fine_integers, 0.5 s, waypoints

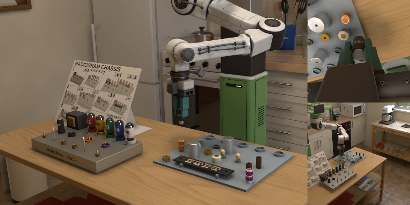R 584 144 140, 0 1 -100, -18 -98 -1, 24. Base. Camera 1754 1078 608, -71 -65 -27, -66 75 -5
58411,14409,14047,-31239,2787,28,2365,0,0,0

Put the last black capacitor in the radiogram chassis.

68594,-2304,17980,-31303,2935,-53,1387,-4,-16,0
